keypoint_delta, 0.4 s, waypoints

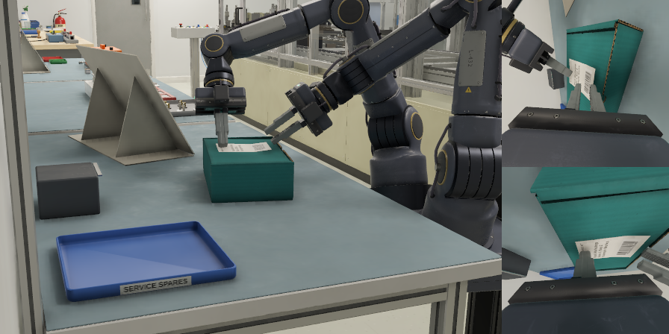R -60 301 1403, 8 81 -58, 99 0 14, 0. L 49 289 1414, -81 57 -11, 57 82 8, 16. Base. Camera 397, 0 25 97, 100 0 0

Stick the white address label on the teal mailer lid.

R499505499497501500506501502 L550524495500500502500500502 B500500500
